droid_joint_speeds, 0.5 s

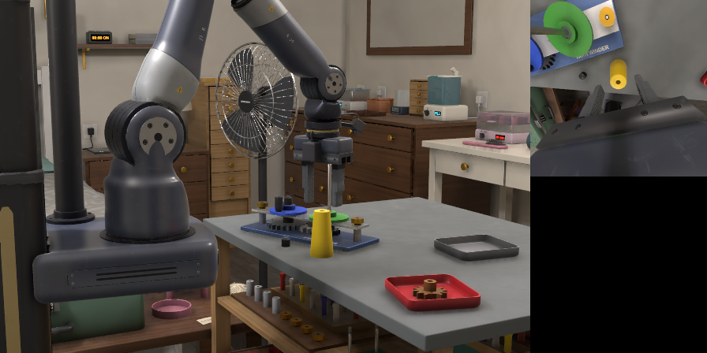R joints -12 28 107 0 45 -18, 415 75 114, 1 0 -100, 50 -86 0, 58. Torso joints 465. Base. Camera -138 -1289 389, 30 94 -16, 95 -30 -1

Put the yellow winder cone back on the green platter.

[-0.01, 0.24, 0.06, 0.00, -0.29, 0.01, 0.47, 0.000, 0.000, 0.000, 0.000]
